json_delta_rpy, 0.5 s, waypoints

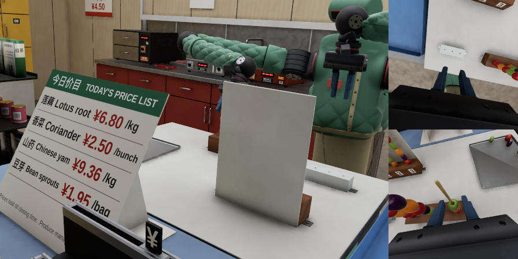R 674 -346 164, 70 -5 -71, -8 -100 0, 40. L 745 58 289, 0 0 -100, -16 -99 0, 28. Base. Camera 1923 207 476, -84 -46 -28, -49 87 5

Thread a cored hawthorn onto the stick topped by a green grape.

{"right": {"position": {"x": -41.2, "y": -26.0, "z": 22.6}, "rotation": {"roll": 0.0, "pitch": 0.0, "yaw": -3.5}}, "left": {"position": {"x": -0.5, "y": 0.2, "z": 0.3}}, "base": {"forward": 0.1, "left": 0.0, "turn_left": 0.0}}
